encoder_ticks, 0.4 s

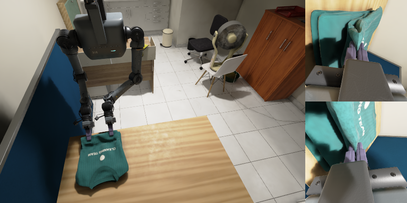R joints -8 4 -11 95 7 -27 -87, 559 -192 869, 87 5 -49, 49 3 87, 7. L joints 17 -2 -65 70 55 -38 110, 548 -35 868, 87 5 -50, 50 3 87, 8. Torso joints 518. Base. Camera 1139 151 1838, -65 13 -75, 19 98 1
1960,2094,1920,3134,2127,1742,1056,7,2246,2020,1311,2844,2670,1618,3296,8,518,0,0,2048

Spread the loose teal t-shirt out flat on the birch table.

2013,2093,1925,3149,2107,1647,1065,0,2277,2020,1354,2879,2634,1551,3260,0,518,0,0,2048
